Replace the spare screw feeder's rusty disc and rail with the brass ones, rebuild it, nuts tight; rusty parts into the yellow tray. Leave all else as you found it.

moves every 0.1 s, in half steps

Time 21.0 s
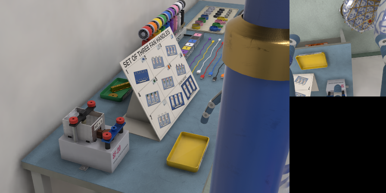C529 R549615416499600500414499449142t500418647i571541647m429541647e540526340

hold
R500494500
R500482500e500482500
R500464500e500464500
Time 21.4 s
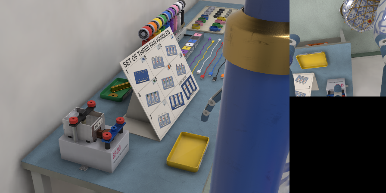C529 R549612416499600500414499449142t500418647i571541647m429541647e540525340

R500452500e500454500
R500448500e501456498
R500450500e501456498
R500452500e500456500
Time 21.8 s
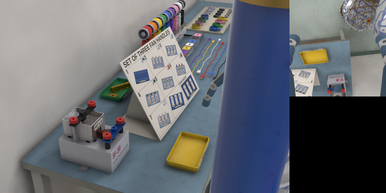C529 R549601416499600500414499449142t500418647i571541647m429541647e540515339

R500456500e500456500
R500464500e498456504
R500478500e497464505
hold
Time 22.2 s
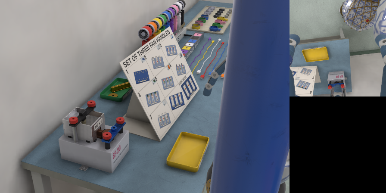C529 R549595416499600500414499449142t500418647i571541647m429541647e540507340

hold
hold
hold
hold
R500500500500536500500t500505500i496498500m504498500
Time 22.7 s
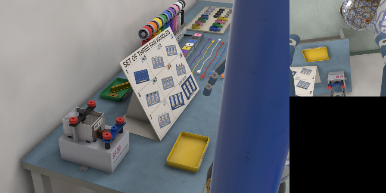C529 R549595416499600500414499449142t500418647i571541647m429541647e540506340

R500500500499572497500
R500500500499588497500i496498500m504498500
R500500500501588498500t500503500i497498500m503498500
R500500500502588501500t500503500i497498500m503498500
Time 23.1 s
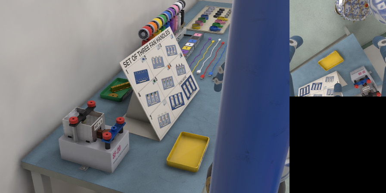C529 R549595416500600500400500503137t500424647i566538647m434538647e539506340

R500498500502582501500t500503500i497498500m503498500
R500498500500552500500t500503500
R500500500500520500500t500511502i485491503m515491503
R500500500t500500499i499500500m501500500
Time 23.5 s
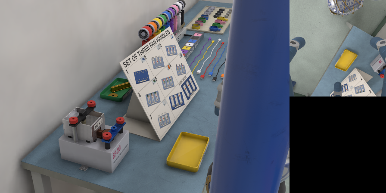C529 R549595416500600500409500542125t500429647i561535648m439535648e538506340

Rt500507501i490494501m510494501
R496498503500500500500t500497499i504502498m496502498
R473500513500506500500t500502501i499499500m501499500
R444500524500510500500t500517500i480488499m520488499
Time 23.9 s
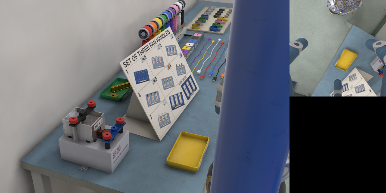C529 R547595417500600500410500543117t500431647i557533648m443533648e538506341

R418500535500514500500t500501499i502501499m498501499
R405500542500516500500
R399500544502518501500
R398500543502518501500
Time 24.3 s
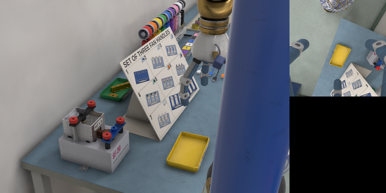C529 R528595425501600500415501553115t500433647i557532647m443532647e534506349

R398500543501518503500
R397502544501518503500
R398502545502516501500
R398500545502516501500
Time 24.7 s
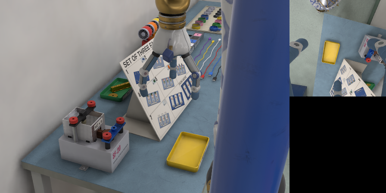C529 R507595434501600500423501563119t500433647i558533647m442533647e526507360

R397500544501518503500
R397500544501518503500
R398500545502518501500
R398500545502518501500
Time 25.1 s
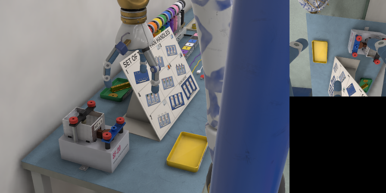C529 R486595443501600499432501573119t500433647i558533647m442533647e516512371

R398502545502518501500
R399502544502518501500
R402504543502518501500
R406506540504516502500
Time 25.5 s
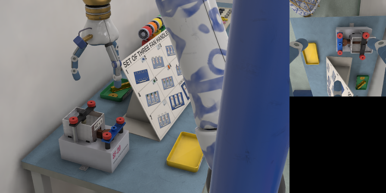C529 R465595452501600499442501581119t500433647i558533647m442533647e503521383

R426512533504512502500
R448514524501510503500
R475508514
hold
